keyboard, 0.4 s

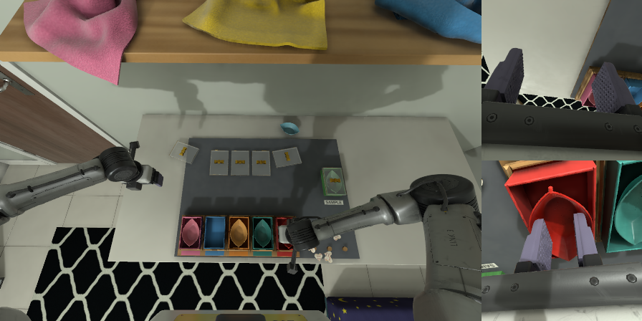R 176 749 -1, -1 100 1, -100 -1 1, 28. L -335 655 177, 0 100 0, 100 0 -1, 81. Base. Head 0 69. Camera 822, 0 93 36, 100 0 0

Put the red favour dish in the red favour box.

R> f14 x10
